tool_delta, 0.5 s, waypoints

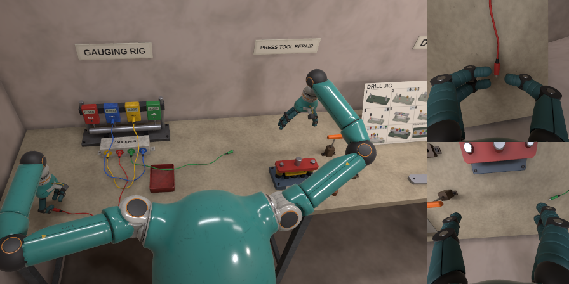R 396 858 998, -3 100 9, -99 -2 -13, 126, tips 0 -75 146, 12 74 147, -12 74 147. L -530 1021 681, 0 100 0, -21 0 -98, 20, tips 0 19 129, 12 -18 130, -12 -18 130. Base. Camera 1923, 4 70 71, 100 -5 0

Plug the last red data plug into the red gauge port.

R500500500 L501498551500500501499t500500499i500500500m500500500 B500500500
